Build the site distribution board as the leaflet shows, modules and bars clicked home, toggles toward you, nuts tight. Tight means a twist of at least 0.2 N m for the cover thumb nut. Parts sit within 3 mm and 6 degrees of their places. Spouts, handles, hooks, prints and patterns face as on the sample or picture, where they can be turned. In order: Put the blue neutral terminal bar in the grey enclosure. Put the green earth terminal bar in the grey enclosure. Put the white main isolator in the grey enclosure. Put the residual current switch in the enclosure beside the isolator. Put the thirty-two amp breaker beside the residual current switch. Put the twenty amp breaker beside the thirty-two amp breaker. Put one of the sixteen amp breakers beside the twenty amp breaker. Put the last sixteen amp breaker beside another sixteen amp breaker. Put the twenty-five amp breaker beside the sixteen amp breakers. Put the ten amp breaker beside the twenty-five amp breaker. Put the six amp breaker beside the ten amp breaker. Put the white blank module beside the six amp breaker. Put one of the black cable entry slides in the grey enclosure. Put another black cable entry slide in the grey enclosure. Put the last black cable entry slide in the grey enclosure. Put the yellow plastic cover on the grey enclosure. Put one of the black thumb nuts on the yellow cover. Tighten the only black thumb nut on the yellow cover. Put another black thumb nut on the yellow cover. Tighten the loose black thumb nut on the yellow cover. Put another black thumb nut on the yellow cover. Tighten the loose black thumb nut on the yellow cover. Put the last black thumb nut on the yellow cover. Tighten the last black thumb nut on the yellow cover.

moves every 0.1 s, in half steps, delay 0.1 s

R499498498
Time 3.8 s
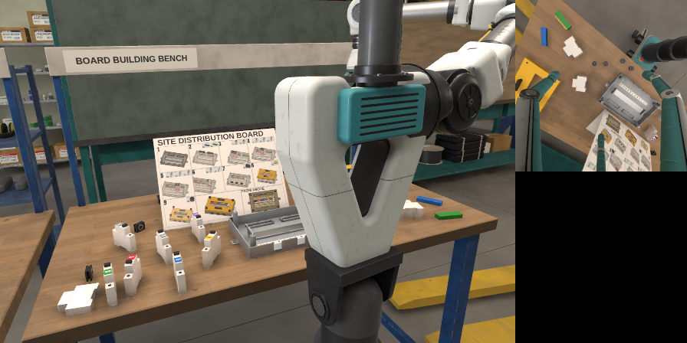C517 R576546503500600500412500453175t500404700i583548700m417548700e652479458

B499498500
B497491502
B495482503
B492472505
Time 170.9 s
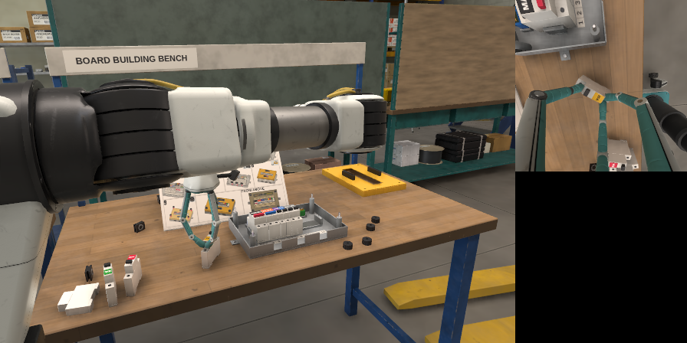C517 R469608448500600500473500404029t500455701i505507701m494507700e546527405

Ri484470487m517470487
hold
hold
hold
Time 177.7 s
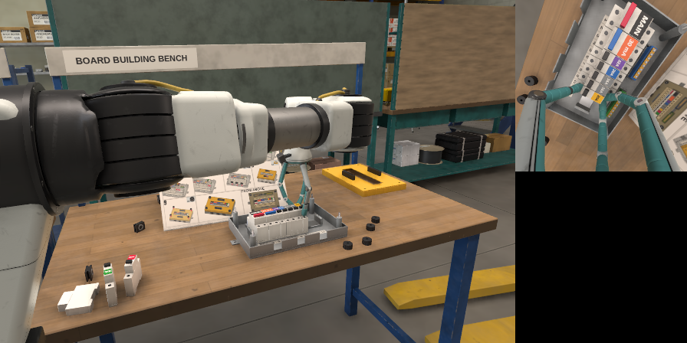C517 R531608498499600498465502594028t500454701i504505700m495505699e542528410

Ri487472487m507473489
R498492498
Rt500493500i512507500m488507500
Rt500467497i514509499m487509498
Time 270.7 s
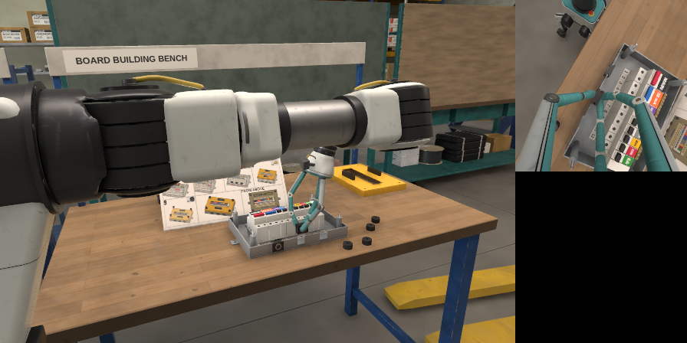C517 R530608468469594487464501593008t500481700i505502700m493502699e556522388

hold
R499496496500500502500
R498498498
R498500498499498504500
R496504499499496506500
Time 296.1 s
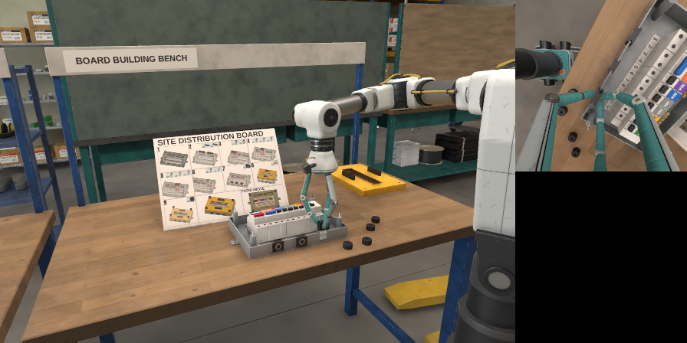C517 R546609474501600493462507592008t500481700i505502700m494501700e617528530

R500514497
R500514497
R500514497
R502514497
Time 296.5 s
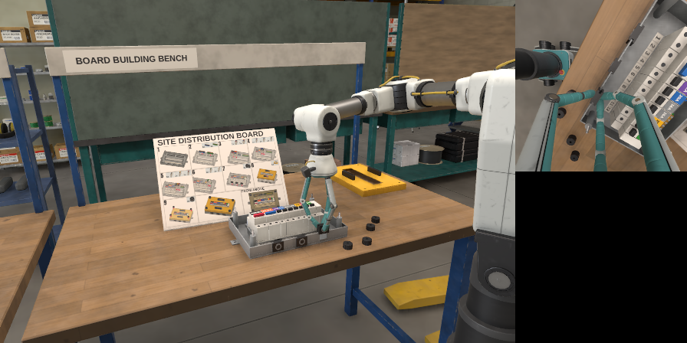C517 R546612474501600493462507592008t500481700i505502700m494501700e617530530

R501514496
R500514497
R500514497
R500514497
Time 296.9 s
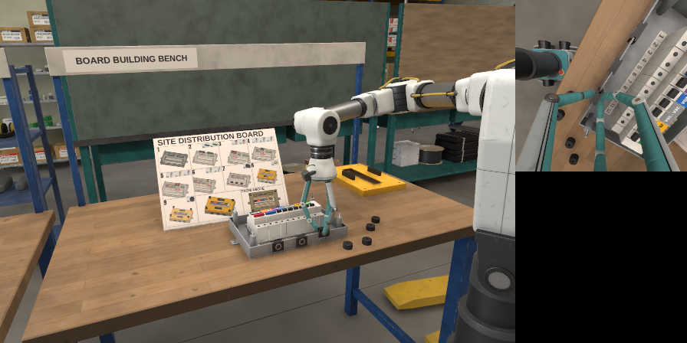C517 R546615474501600493463507592008t500481700i505502700m494501700e617531529

R500512497
R500510497
hold
R501504498
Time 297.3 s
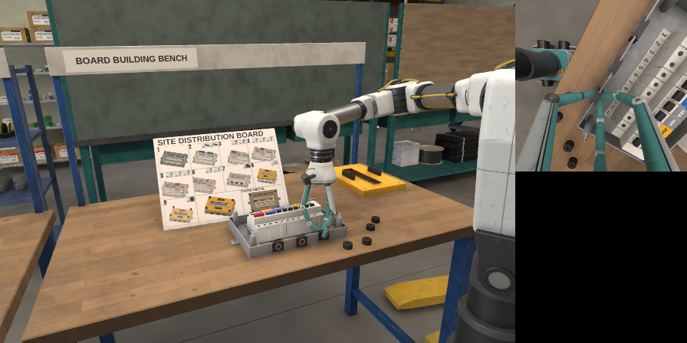C517 R546617474501600493462507592008t500481700i505502700m494501700e617532529

hold
hold
Rt500492500i505503499m494503500
Rt500493499m495503499
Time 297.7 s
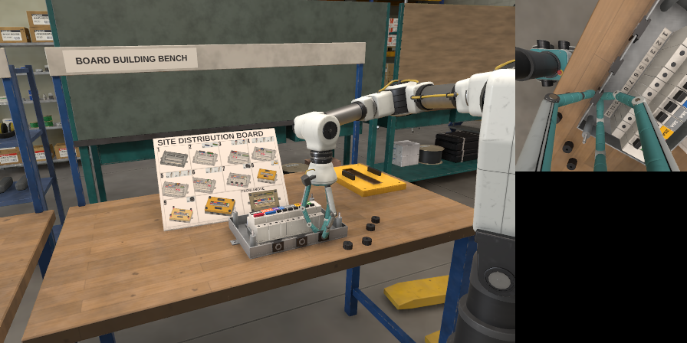C517 R546617474501600493462507592010t500479700i506502699m493501700e617532529

Rt500494499i505503499m495503499
Rt500497500i507505500m494505500
Rt500501500i506504501
Rt500502500i504503501m497503501
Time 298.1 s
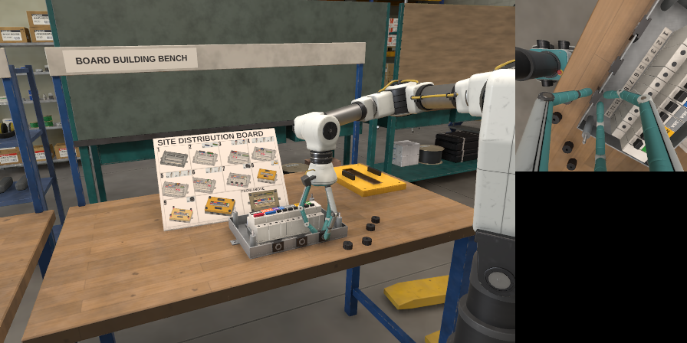C517 R546617474501600493462507592027t500473700i514507699m485507699e617532529

hold
Rt500501500m500501500
Rt500501500
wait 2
R500484497i500501500
R500466497
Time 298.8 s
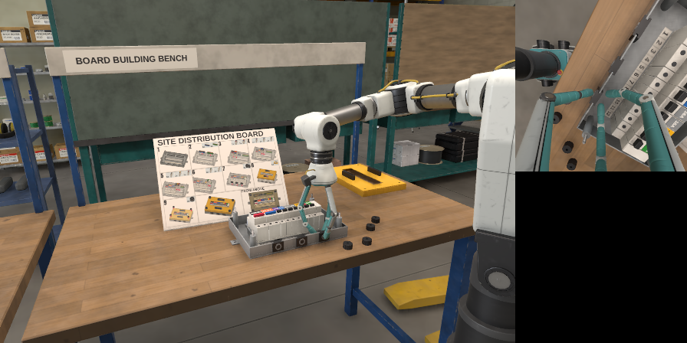C517 R546617474501600493462507592027t500475700i515508699m485508700e617532529

R503436502e514466508
R510410513e524452511
R524394534e546444516
R538394558
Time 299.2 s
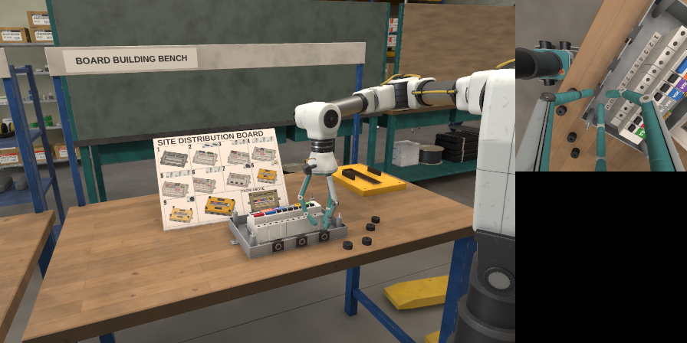C517 R547606476501600493462507592027t500475700i515509699m485508700e620526531

R556416588
R570444612503500500500
R580474630
R586494640503502500500
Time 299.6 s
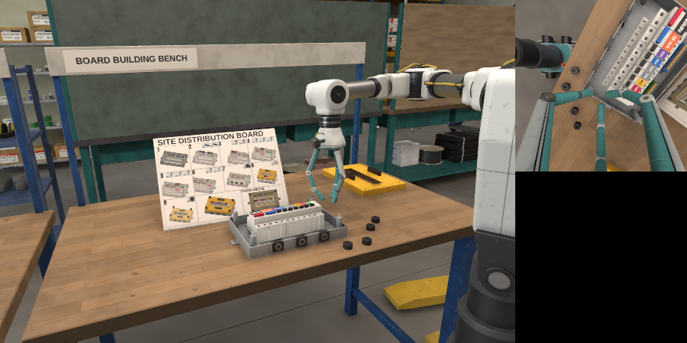C517 R556595492500600494463506593027t500475700i515509699m485508700e637521534

R588506644503502500500
R589512645e630500494
R589514645503502500500e620498488
R590514643506502499500
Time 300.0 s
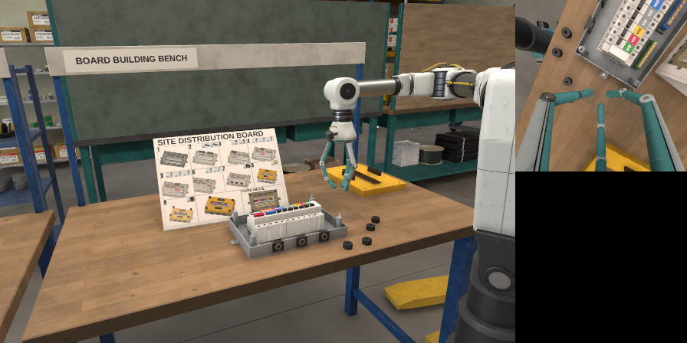C517 R570597516500600494463505593027t500475700i515509699m485508700e657521534

R589514645
R590514643
R591514646
R591514646504502501500
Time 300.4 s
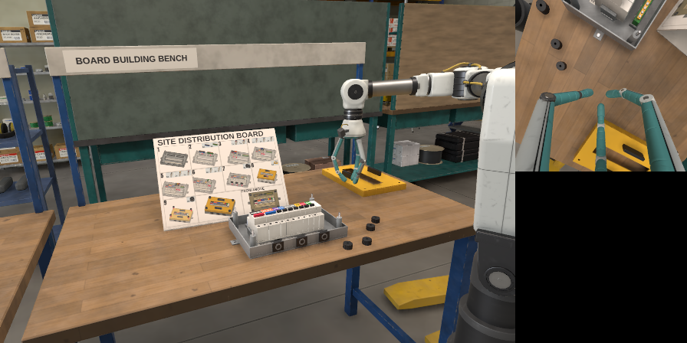C517 R584599539500600496464504593027t500475700i515509699m485508700e672522531

R591514646
R591514646506502499500
R589514645506502499500
R589514642e518498494
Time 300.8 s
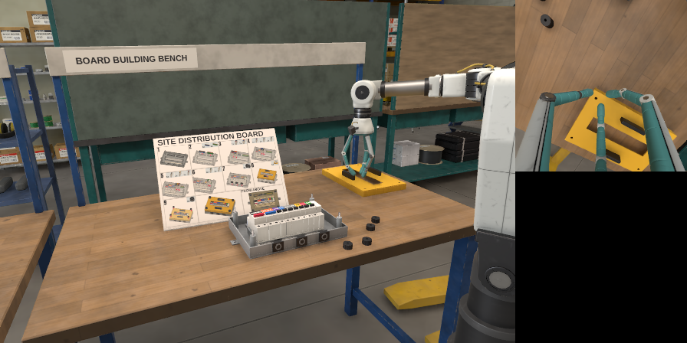C517 R598602562500600497465502594027t500475700i515509699m485508700e680522528

R583512633
R575508618504500501500
R557506589
R538504561
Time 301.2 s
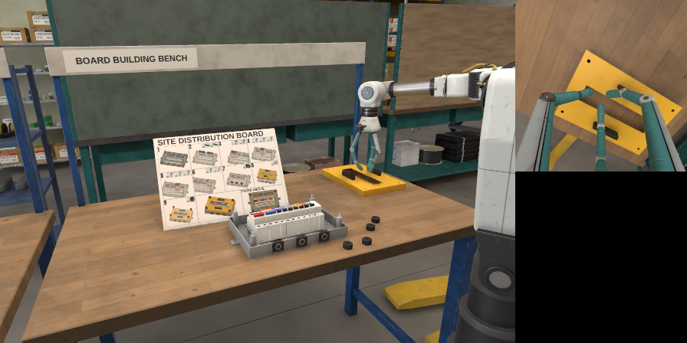C517 R610604582499600498465501594027t500475700i515509699m485508700e681522528

R522500533
hold
hold
hold
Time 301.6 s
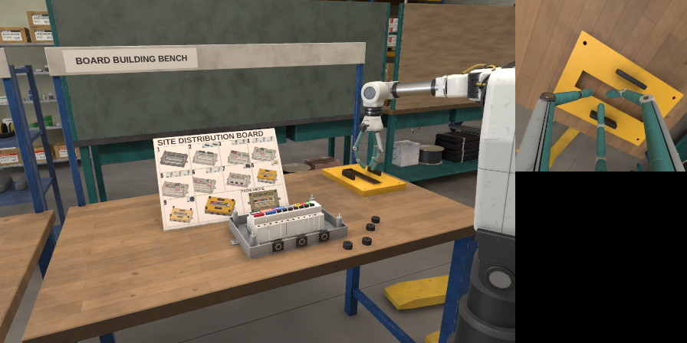C517 R613605587499600499465500594027t500475700i515509699m485508700e680522528

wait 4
R499496494
hold
hold
hold
Rt500491500i507504500m493504500
Rt500486502i511506502m489507502
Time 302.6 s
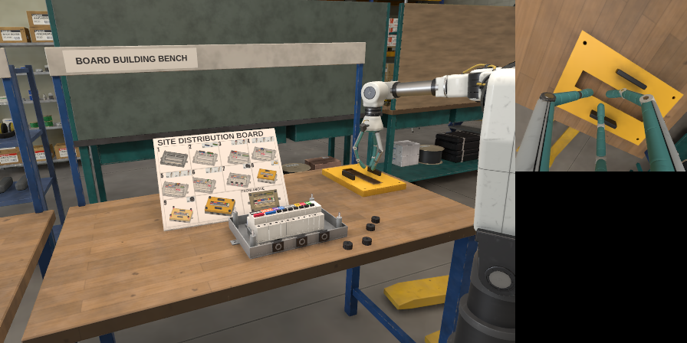C517 R613605587499600500465500594031t500473700i517510699m483509700e680522528

Rt500486502i512507503m488507503
Rt500486501i512507502m488507502
Rt500485501i513507502m488507502
Rt500485500i513507501m488507501
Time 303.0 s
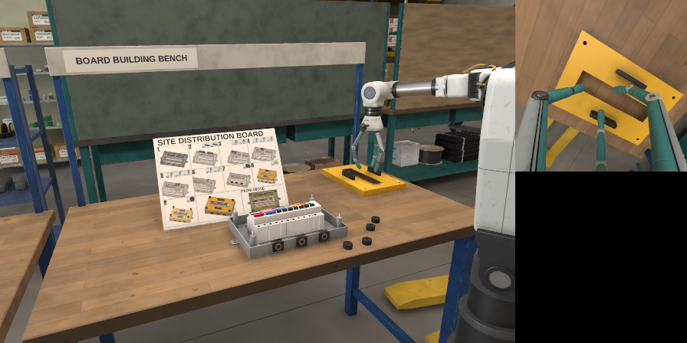C517 R613605587499600499465500594071t500452702i533519703m466519703e680522528

Rt500485500i513507501m487507501
Rt500485499i513507500m487507500
Rt500485499i513507500m487508500
Rt500485498i513508499m487508499
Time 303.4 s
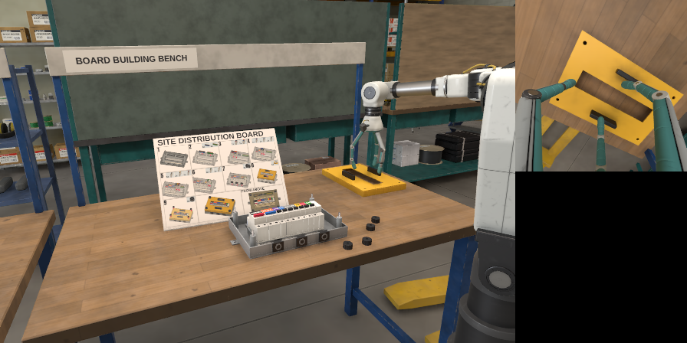C517 R613605587499600499465500594111t500431701i551529703m450529704e680522528

Rt500488498i513508498m487508498
Rt500491499i513508498m487507498
Rt500494500i512507498m488507498
Rt500496500i509505498m491505498
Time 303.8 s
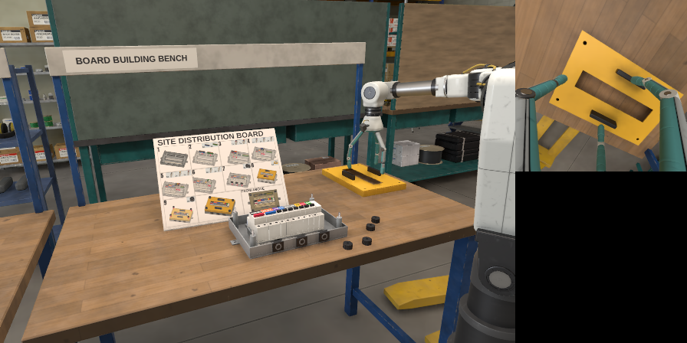C517 R613605587499600499465500594146t500417700i568539701m433539701e680522528

R500498497i513507498m487508498
R500502497i511506499m489506499
R500510497501502498500i510506499m490506499
R501522498i508505498m492505498
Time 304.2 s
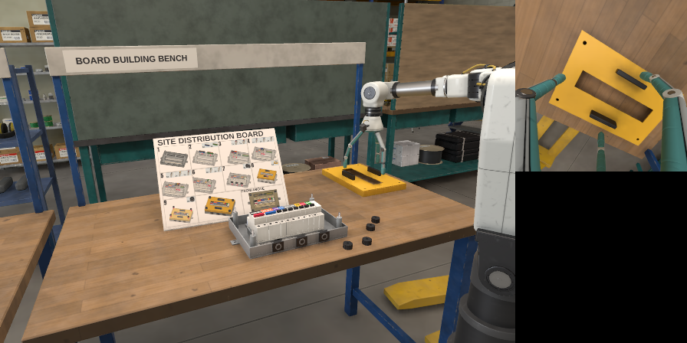C517 R613605587500600500465500594170t500415700i582547699m418547699e680523528

R500534500
R500540500503500500500
R500542497
R501532496
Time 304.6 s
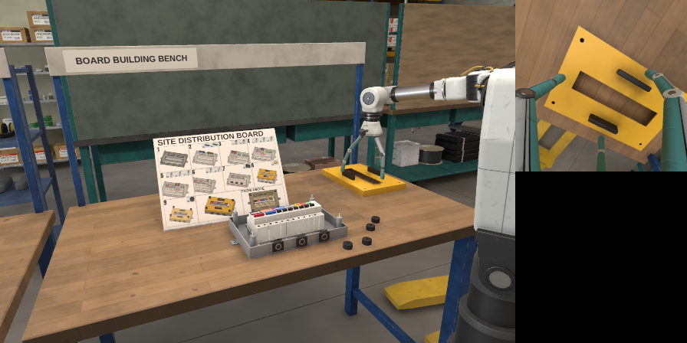C517 R613611587500600500466500594175t500415700i587550698m413550698e679524528

R501520496
R500510497500500500500
hold
hold
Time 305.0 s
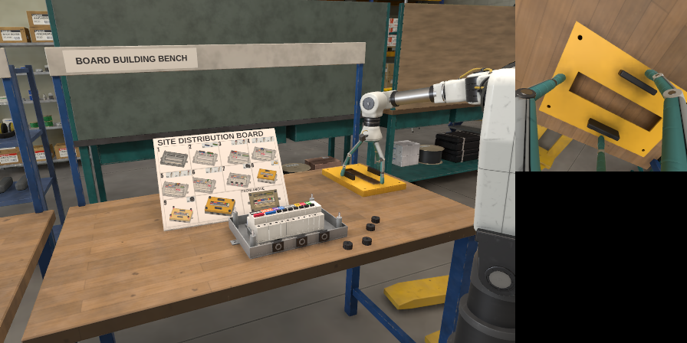C517 R613614587500600500466500594175t500415700i587550698m413550698e679525528

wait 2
R501496496i491495502m509495502
Ri487493503m513492503
Ri487493503m513492503
Ri488493502m512493502
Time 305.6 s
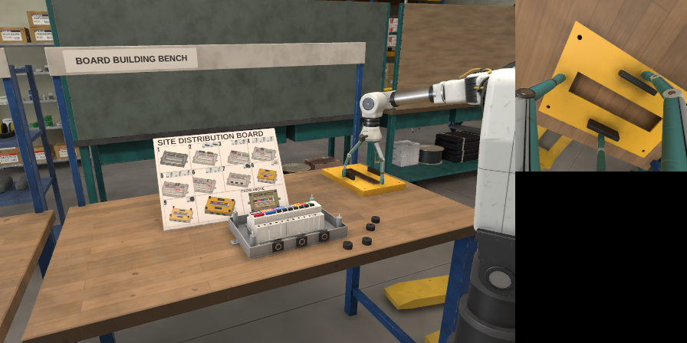C517 R613615587500600500466500594162t500415700i577544700m423544700e679525528

Ri489493501m513493501
Ri487493501m515493501
Ri486495501m520494502
Rm526494503
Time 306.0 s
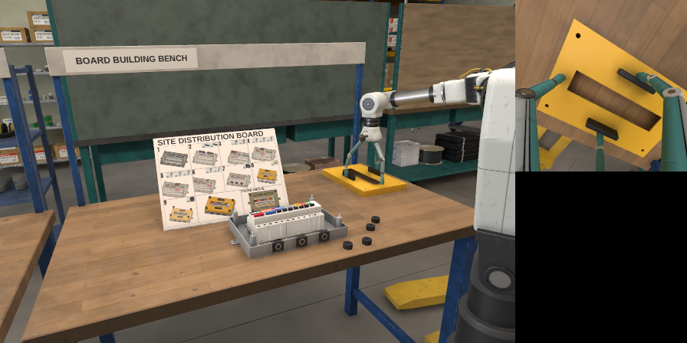C517 R613615587500600500466500594155t500415700i575538700m427538700e679525528

Ri485497502m529495503
Ri483497503m526496503
Ri480497503m523497502
R500496497
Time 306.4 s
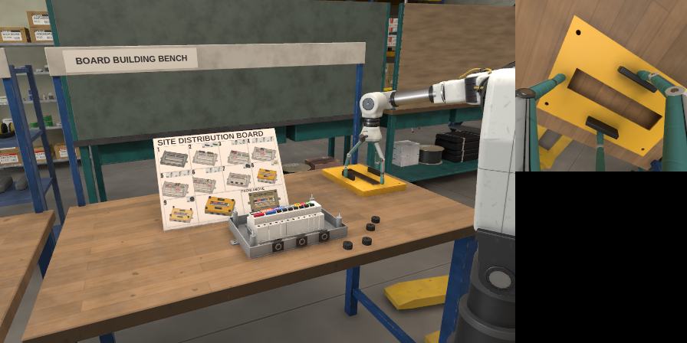C517 R613615587501600500466500594154t500415700i578538698m431538700e679525528

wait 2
R499484494
R495468491500502500500
R482446478502508501500
R464428461502516501500
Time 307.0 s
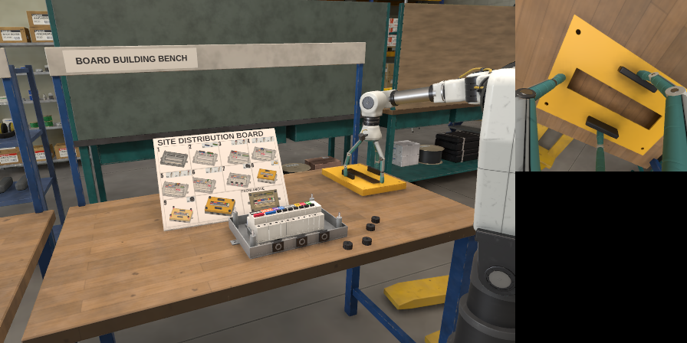C517 R612612586501600500467500594154t500415700i578539698m431538700e679524528

R440414434502526501500
R419410412500536500500
R401412396500544500500e471478510
R393416387500548500500e462478513
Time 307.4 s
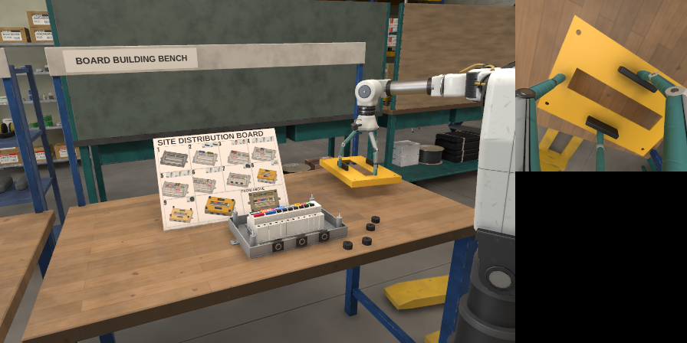C517 R601599575500600501483499599154t500415700i578539698m431537700e678521529

R390420384500550500500e449478516
R390422382500550500500e441480517
R390422382500550500500e429476518
R388422380500550500500
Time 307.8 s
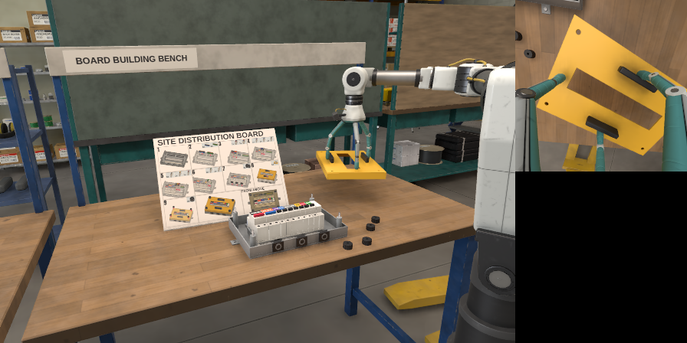C517 R584587558501600501510499600154t500415700i578539698m431538700e669518532

R388422380500552500500
R388422380500552500500
R388426380499552502500
R387434379500552500500
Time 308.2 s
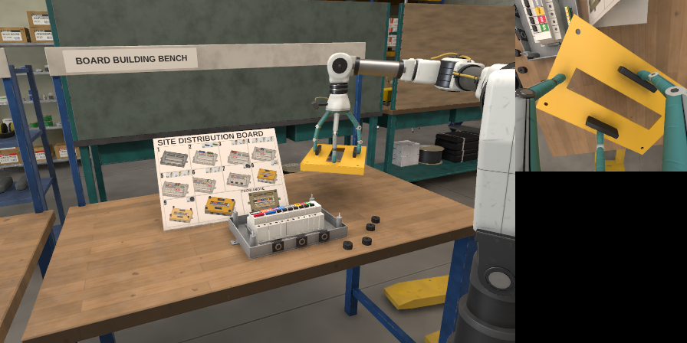C517 R566576539501600500537499593154t500415700i578539698m431537700e653513534

R385446378502552501500e384470498
R383460374502554501500e377474491
R382472373500554500500e374476484
R380480371500556500500e368482477
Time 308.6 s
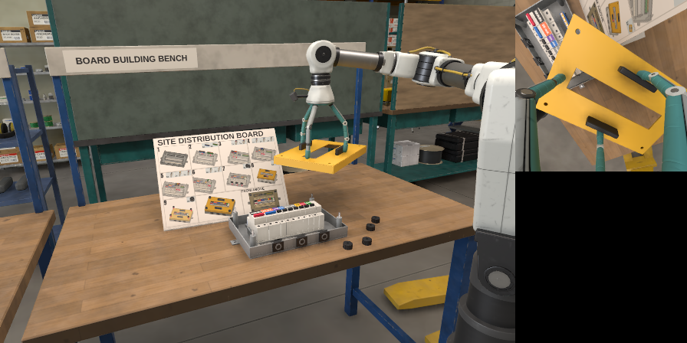C517 R547569521501600500561499579154t500415700i578539698m431537700e634509533

R380492371500556500500e368484469
R382504373502554501500
R385524375502552501500
R390546382502550501500
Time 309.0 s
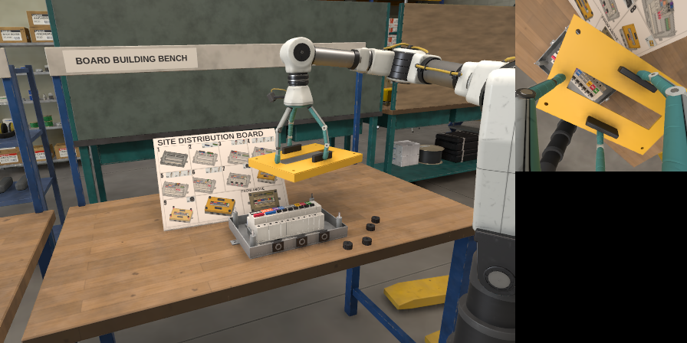C517 R529569501501600500582499558154t500415700i578539698m431537700e612507527

R403572397499544502500
R420594414499536502500
R446608439499526502500
R467610461502516501500
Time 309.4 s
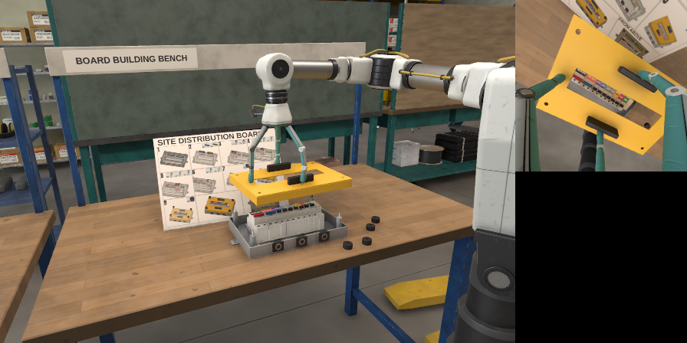C517 R515583487501600499592499539154t500415700i578539698m431537700e597513521

R483594479
R494570488502504501500
R499540494
hold
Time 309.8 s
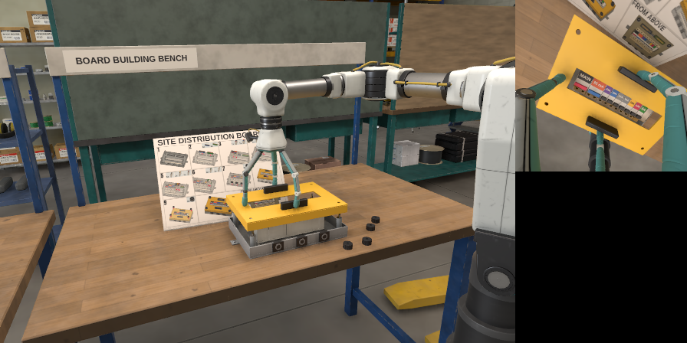C517 R513596485500600500594500535154t500415700i578539698m431537700e594519519

hold
hold
hold
hold
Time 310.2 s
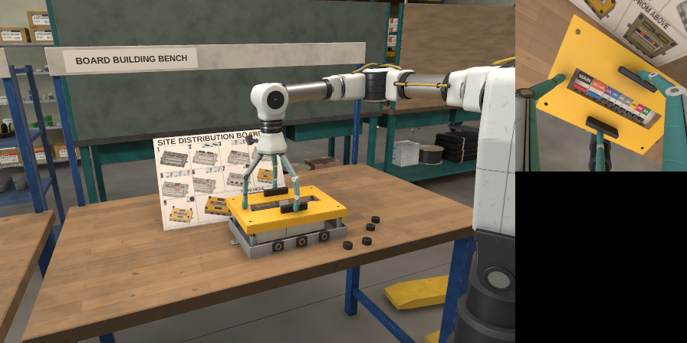C517 R513597485500600500594500535154t500415700i578539698m431538700e594520520

R502498497500498497500
R505500497498498496500
R505504497499498494500
R505506497499498494500
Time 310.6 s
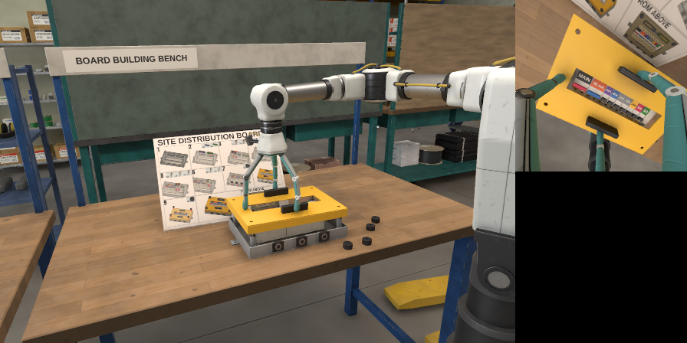C517 R513598485502600499593499536154t500415700i578539698m431537700e594520519

R502508497
R502510497
R501512496
R501512496
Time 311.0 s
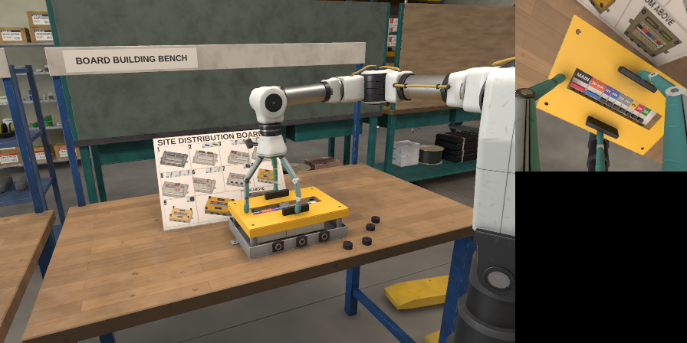C517 R514600485503600499593497536154t500415700i578539698m431537700e594521519

R501512496
R500512497
R500512497
R500512497
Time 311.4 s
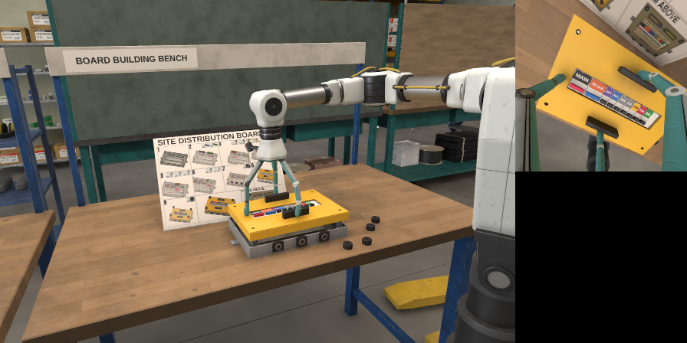C517 R514602485503600499593497536154t500415700i578539698m431537700e593522519

R501512496
R501512496
R502512497
R501512498
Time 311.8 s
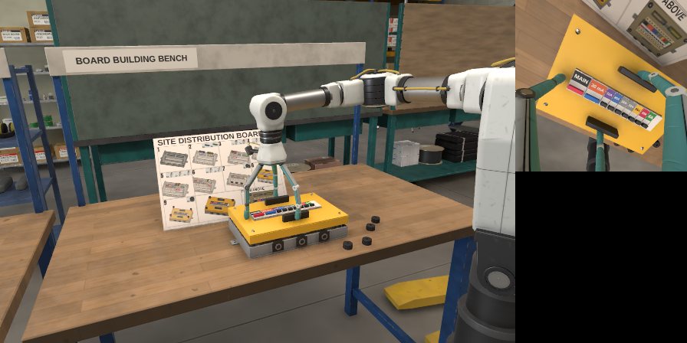C517 R514605484503600499593497536154t500415700i578539698m431537700e593524519

R501510498
R500508497
hold
hold
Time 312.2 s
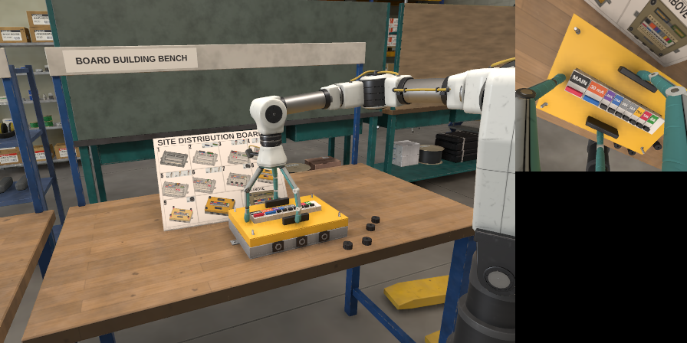C517 R514606485503600499593497536154t500415700i578539698m431538700e593524519

hold
Ri508504500m493504501
Ri507504500
Rt500499500i507504500
R501500498499500502500i509505498m490505499
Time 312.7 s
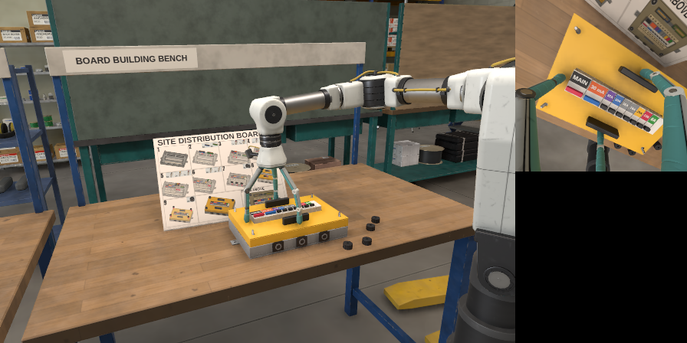C517 R514606484503600499593497536165t500415699i586543698m424542701e593525519

Rt500499500i505503499m489506498
Ri502501499m492505498
hold
hold
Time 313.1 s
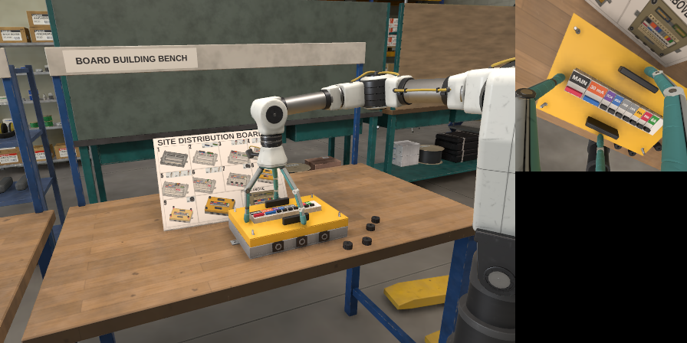C517 R514607484503600498593498537175t500416699i590546697m414548699e594525519

Rt500501500
hold
Rt500502500
hold
Rt500501500
hold
Rt500499500
Rt500498501
hold
R501500498
Rt500499499
R500502497t500499498
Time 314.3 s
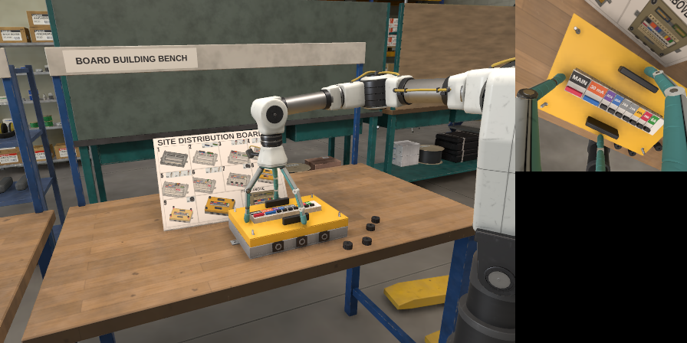C517 R514607485502600498593498537175t500415700i590546697m414548699e594525519

hold
Rt500500499
Rt500501500
hold
R501490498t500502502
R501478498
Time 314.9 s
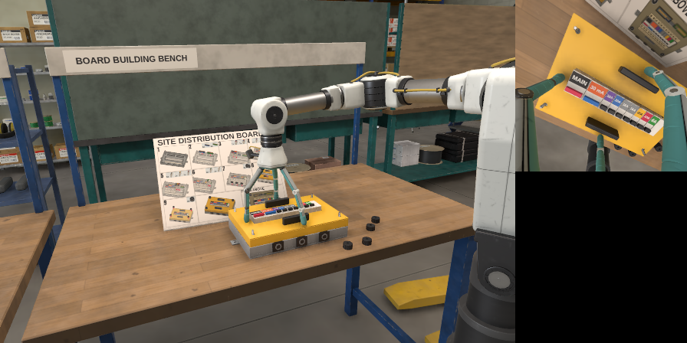C517 R514607485502600498593498537175t500415699i590546697m414548699e594525519

R502452497501502498500t500502503
R504422495t500500501i499501500
R519402492501512498500t500499499i498503501m499501499e515444510
R540398488500526500500i498503501m499502499e529446518
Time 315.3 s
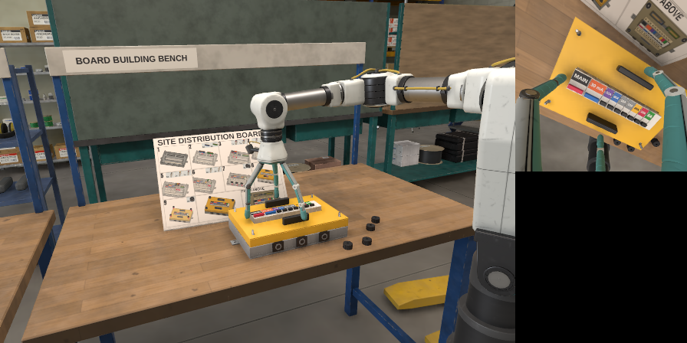C517 R514599484503600499593498536175t500416701i590546697m414548699e594520520

R575416480503548500500i498503501e553454530
R609444472503570500500e580468541
R638472464503588500500
R655492460503600500500
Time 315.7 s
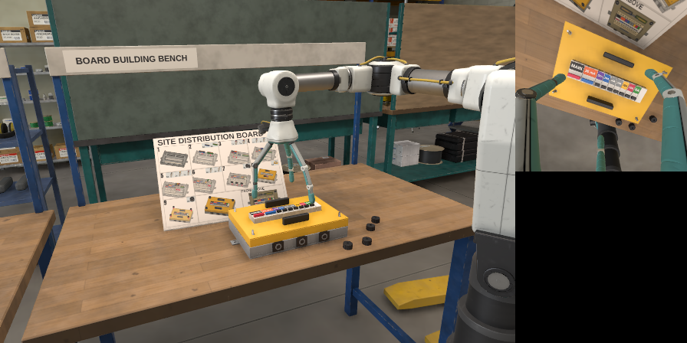C517 R525587482502600499599498510175t500415700i588550698m413550698e605513525

R664504457502606501500
R669508455500610500500
R669512455500610500500
R663518456500608500500e613502526
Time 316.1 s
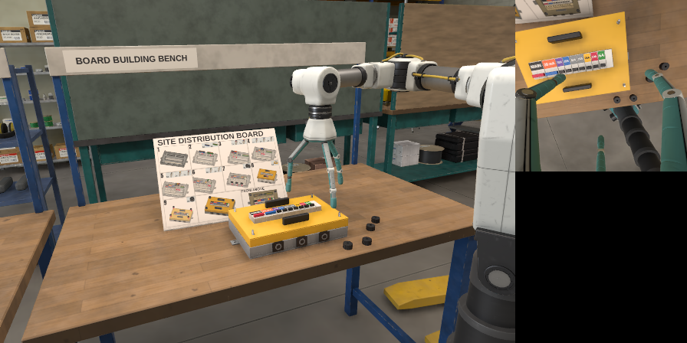C517 R551588476500600500589500455175t500415700i588550698m413550698e622513531

R645536462501596498500
R617562468500578497500
R584586475500556497500
R549606483498534499500
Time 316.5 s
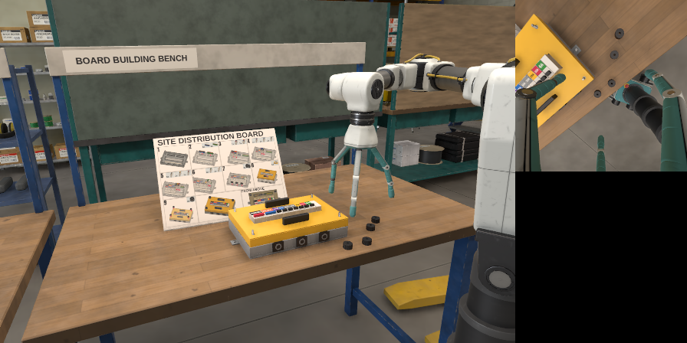C517 R573594471499600500557500418175t500415700i588550698m413550698e635516534

R526602490
R511584493
R504556495
hold
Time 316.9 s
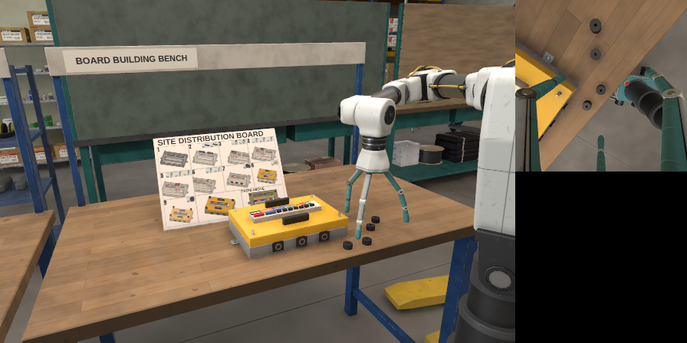C517 R577610469500600499548499412175t500415700i588550698m413550698e636524534

hold
hold
R500500497
hold
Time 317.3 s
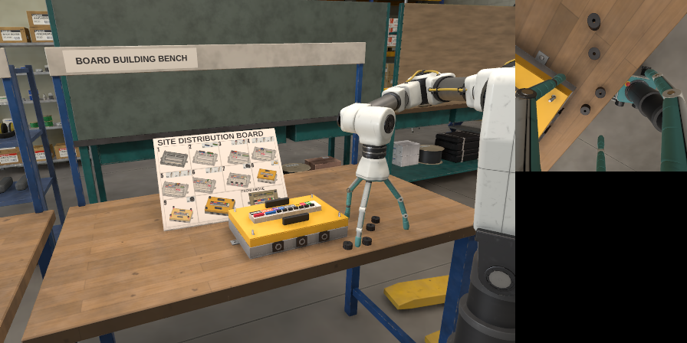C517 R577612469500600499548500412175t500415700i588550698m413550698e636525534

hold
Rt500518501i492496501m507496501
Rt500534504i482490506m519490506
Rt500534502i470483508m530483508
Rt500533499i470483506m530483506
